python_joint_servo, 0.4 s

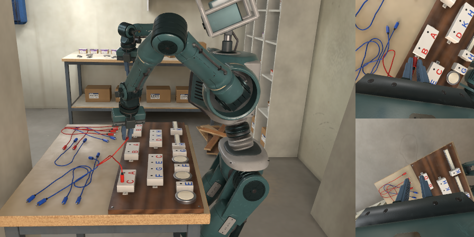R joints 138 54 -123 105 -71 104 -33, 405 -329 1138, -7 -26 -96, -97 25 0, 26. L joints 135 29 -146 123 -56 25 -17, 394 91 988, 11 -39 -92, -96 -28 0, 11. Torso joints 411. Base. Camera 285 1222 1432, -6 -95 -31, -100 6 3
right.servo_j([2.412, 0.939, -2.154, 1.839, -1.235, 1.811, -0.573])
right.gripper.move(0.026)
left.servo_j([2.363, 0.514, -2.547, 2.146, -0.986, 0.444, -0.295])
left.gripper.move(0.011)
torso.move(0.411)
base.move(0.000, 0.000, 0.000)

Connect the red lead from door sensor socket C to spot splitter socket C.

right.servo_j([2.411, 0.940, -2.154, 1.839, -1.236, 1.810, -0.573])
left.servo_j([2.364, 0.284, -2.424, 2.092, -0.996, 0.754, 0.152])
left.gripper.move(0.006)
